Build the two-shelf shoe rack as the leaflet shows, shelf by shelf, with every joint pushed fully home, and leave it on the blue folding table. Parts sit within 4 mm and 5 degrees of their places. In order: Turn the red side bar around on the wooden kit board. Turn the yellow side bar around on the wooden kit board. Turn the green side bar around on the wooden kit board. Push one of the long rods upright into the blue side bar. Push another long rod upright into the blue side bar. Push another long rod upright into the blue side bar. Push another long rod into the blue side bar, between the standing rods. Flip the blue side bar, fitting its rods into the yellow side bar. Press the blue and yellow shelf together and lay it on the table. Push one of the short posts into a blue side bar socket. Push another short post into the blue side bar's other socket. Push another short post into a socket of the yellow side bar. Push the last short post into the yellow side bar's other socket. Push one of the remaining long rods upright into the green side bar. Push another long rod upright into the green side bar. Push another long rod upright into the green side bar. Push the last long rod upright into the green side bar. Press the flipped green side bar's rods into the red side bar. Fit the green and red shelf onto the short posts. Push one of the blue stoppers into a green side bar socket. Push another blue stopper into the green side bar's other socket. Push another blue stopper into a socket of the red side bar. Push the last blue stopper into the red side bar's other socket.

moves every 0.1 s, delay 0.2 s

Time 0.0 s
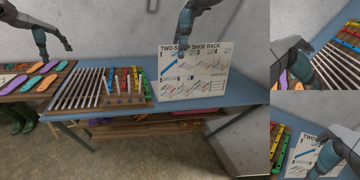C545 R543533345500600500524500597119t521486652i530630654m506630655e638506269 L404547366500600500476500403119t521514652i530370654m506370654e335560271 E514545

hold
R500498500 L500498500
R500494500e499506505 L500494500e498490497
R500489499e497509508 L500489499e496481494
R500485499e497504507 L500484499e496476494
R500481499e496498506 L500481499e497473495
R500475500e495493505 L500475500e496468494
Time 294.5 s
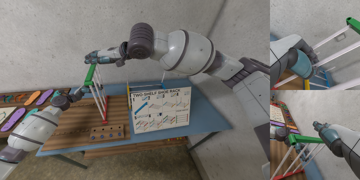C543 R459567357471594518421466551035t573628592i537677619m506690626e608554330 L433616381599505514515493401006t521455653i531430654m506428655e361620236 E493543

R463506532504501505500
R462507532504500505500
R462508532503500504500
R463507531503500504500e467509509 L500500500
R468509527503500504500e472510506
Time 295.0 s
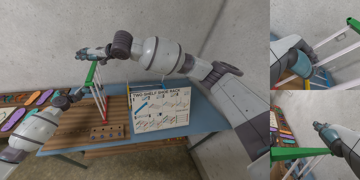C543 R439571374464591522424458549035t573628592i537677619m506690626e589561337 L433616381599506514515493401006t521455653i531430654m506428655e361620236 E493543

R476514520503500504500e479513503
R487519511
R496523504
R500519501
R501514500
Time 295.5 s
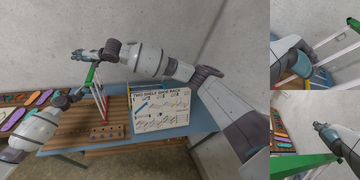C543 R428579384461589525426453548035t573628592i537677619m506690626e580567338 L433616381599506514515493401006t521455653i531430654m506428655e361620236 E493543

R500506499
hold
hold
hold
hold
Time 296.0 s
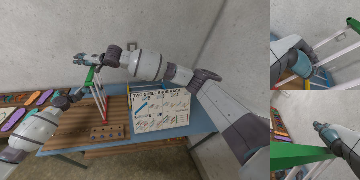C543 R428583383460588525426453548035t573628592i537677619m506690626e580570338 L433616381599506514515493401006t521455653i531430654m506428655e361620236 E493543

R500503501
R500506501
R500510500
R500512499
R500512500 L500500500
R500511500 L500501500
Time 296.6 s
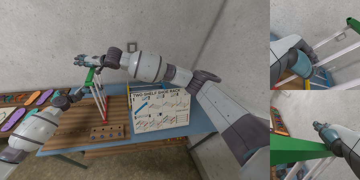C543 R428587383460588525426453548035t573628592i537677619m506690626e580572337 L433616381599506514515493401006t521456653i531430654m506428655e361620236 E493543

R500514500 Lt507477491i498513495m500511494
R500516501e501507498
R500517502
R500519502
hold
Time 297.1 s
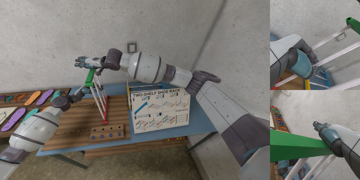C543 R428588384461589523425455549035t573628591i537677619m506690626e580572338 L433617382599506514515494401006t521455653i529430654m505428654e361621236 E493543

R499519503
hold
Rt501499501
hold
hold
Rt500499501 L499502502
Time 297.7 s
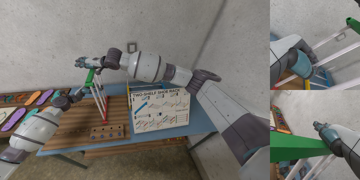C543 R428588383462590521425457550035t572628592i537677619m506690626e580571338 L433616382599505514515494401006t521455652i529430654m505427654e361621236 E493543

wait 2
Rt502499500
Lt504486496i500508498m501507498
R498517503 Lt501498500i500501500m500501500
R498516503 Lt500501500i500499500m500499500
R499514502t502499500 L497501501
R499512502 L495500501t500500499i500499499m500499499
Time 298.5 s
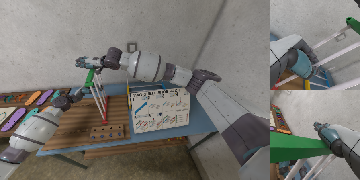C543 R428588384462590521425457550035t570628592i537677619m506690626e580570338 L433617382599505514515494401009t521457653i529428655m506426655e361621236 E493543

R499510502 L491500500t500500499
R499508502t501500500 L488500500t500503499i500496499m500496499
R499506502t501500500 L488501500t500508500i500491500m500493500
R499505501t501500500 L490501499t500511501i500488501m500490501
R500505501t503499500 L491501499t500512501i500488501m500489501
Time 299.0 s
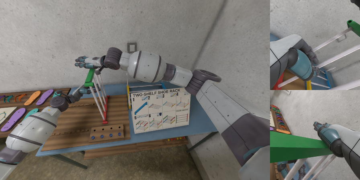C543 R428588383462589523425455549035t571628592i537677619m506690626e580571338 L428616381599506514515493401017t521460652i529424654m506422654e360620235 E493543

Rt503499500 L493501498500500499500t500512501i501489500m500489500
R500505501t503499500 L496502496501501499500t500512501i501489500m500489500
L499502494501501499500t500512500i500489500m500489500e509511494
L501502494501500499500t500512500i500489500m500488500e511513493
L502503493501500499500t500512500i500489500m500488500e510511492
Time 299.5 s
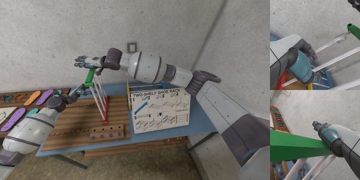C543 R428588383461589524426454548036t575627592i537677619m506690626e580572337 L425616379599504514514494401052t521478654i530406655m506405655e362622232 E493543

L501502493502500499500t500512500i500488500m500489500e507508493
L501503493t501512500i500488500m500489500e506507493
L501502494501500499500t501512500i500489500m500489500e508509494
Rt499500500 L501501494501501498500t500510500i500491500m500491500e510511494
L502502493502501498500e511512494
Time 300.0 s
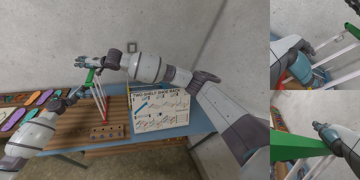C543 R428588384461589524426454548036t575627592i537677619m506690626e580572337 L426617375599503514514496401088t521496654i530388655m505387655e366627228 E493543

Rt498501500 L502502493e510510493
Rt499500500 L502502494501500499500
Rt498501500 L503502495
L505502497
L508501500
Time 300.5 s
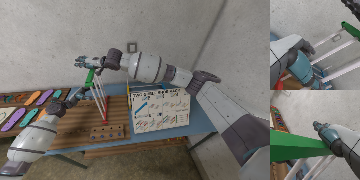C543 R428588384461589524426454548035t572628592i537677619m506690626e580572337 L427617371599500513513498401100t521503653i530382655m505382655e370631225 E493543

L510501502
L510501502501500500500
L510501502
L509501502
Rt500499501 L507501502
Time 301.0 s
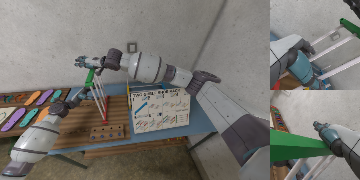C543 R428588384461589524426454548034t572628592i537677619m506690626e580572337 L432617372599500513513499401100t521503654i530382655m505382655e371632225 E493543

L504501501
L502501501
hold
hold
Rt500500499 Lt501499500i500501500m500502500
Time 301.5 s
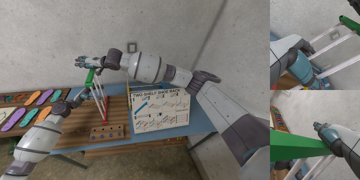C543 R428588384461589524426454549035t571628592i537677619m506690626e580572337 L435617372599500513513499401100t521503654i530382655m505382655e372633226 E493543

Lt501495500i500505500m500506500
Rt500501499 Lt500492500i500508500m500509500
Lt500490500i500510500m500505500
Lt500496500i500504500m500505500
Rt502499500 Lt500501500i500499500m500504500
Rt502499501 Lt500495500i500503500m500503499
Lt501480500i500513500m500506499
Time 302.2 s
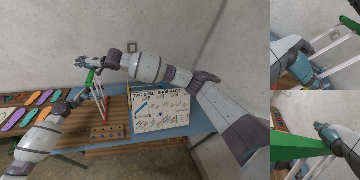C543 R428588384461589524426454548034t571629591i537677619m506690626e580572337 L435617372599500513513499401084t521495654i530390655m505391655e372633226 E493543

Lt502464497i500523499m501511499
Lt502459495i500525498m501513498
Rt500499500 Li499526497m500515498
Lt502464495i499524498m500514498
Rt499500500 Lt502467496i499521498m500512498
Lt502471497i500518499m500510499
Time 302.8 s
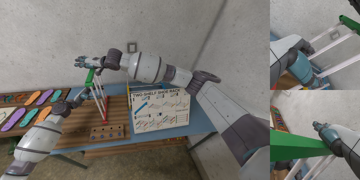C543 R428588384461589524426454548035t573628592i537677619m506690626e580572338 L435617372599500513513499401079t521492654i530393655m506393654e372633226 E493543

Rt501500500 Lt502474498i500515499m500508499
Rt500501500 Lt501478499i500513500m500507500
Lt501482500i500510500m500506500
Rt501500500 Lt501484500i500509500m500505500
Rt502499500 Lt501485500
R500503502t499500500 Lt501482499i500511500m501507499
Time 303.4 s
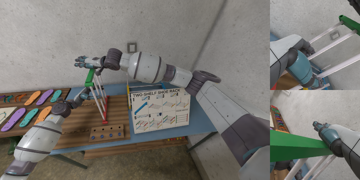C543 R428588383461589524425454548035t574628592i537677619m506690626e580572337 L435617372599500513513499401080t521493653i530393655m505392655e372633226 E493543

R500496502t500499500 Lt501480499i500512500
R503487501t498501500
R510475501t498501500e510483502 Lt501481500
R521472501500499499500t498501500 Lt500482500i499511500
R536479501 Lm500506500
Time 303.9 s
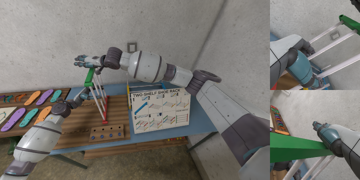C543 R429584383461589525426454548035t574627592i537677619m506690626e582568338 L435617372599500513513499401080t522493653i530393655m506393654e372632226 E493543

R546487502499498498500
R552491503499497498500 Lt501480499i500512499m500507499
R554491503498497497500e546482484 L501499500t501479499i500512500
R554494503498498497500e545482482 L500496500m500507499
R553492502498498497500e543483480 L500489500t501481499i500511500
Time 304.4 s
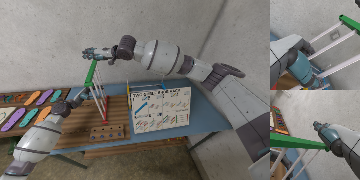C543 R450574384463590523423456546035t572628592i537677619m506690626e603559332 L435617372599500513513499401080t521493653i530393654m506393654e371632226 E493543

R553493503498498497500e541487479 L500481499m500506500
R554493503498497497500e538488477 L501475500499500501500t502482500
R554494503497497497500e536490476 L502474502498500504500t502483500i500510500
R554491503498498497500e534491475 L504472505498500509500t502484500
R554494503498498497500e532494475 L505475507497500514500
